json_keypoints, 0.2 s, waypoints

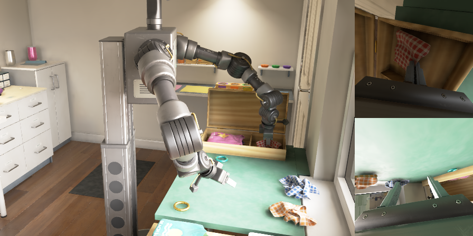R 342 -232 90, 55 57 -62, -72 69 0, 70. L 609 269 57, 14 43 -89, -17 -88 -44, 2. Base. Camera 209 -1473 742, -4 95 -31, 100 4 1
{"right": {"points": [275.9, -300.4, 163.6, 374.1, -263.8, 89.7, 309.1, -201.0, 89.6]}, "left": {"points": [592.5, 217.9, 164.4, 607.6, 259.0, 52.1, 611.4, 278.8, 62.1]}, "base": [0.0, 0.0, 0.000]}

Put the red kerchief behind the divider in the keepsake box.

{"right": {"points": [276.1, -300.3, 163.5, 374.3, -263.6, 89.6, 309.3, -200.9, 89.6]}, "left": {"points": [590.4, 213.7, 153.9, 605.8, 254.6, 41.7, 609.2, 272.3, 50.4]}, "base": [-0.2, 0.0, 0.000]}
